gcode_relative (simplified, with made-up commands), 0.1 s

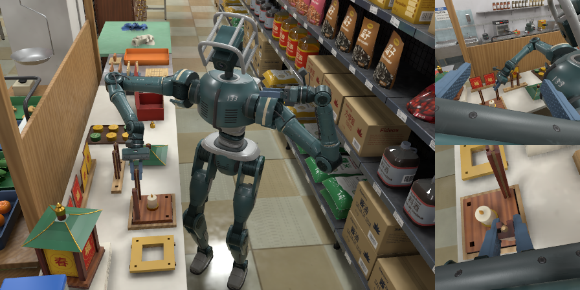R 476 -200 154, 55 36 -75, 55 -84 0, 20. L 236 233 548, 24 -97 -7, -93 -20 -32, 110. Base. Camera 1482 619 1154, -76 -35 -55, -43 90 4

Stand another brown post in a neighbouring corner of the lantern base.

T1 G91 G1 X0.0 Y0.0 Z0.0 A0.0 B0.0 C0.0 S37.5
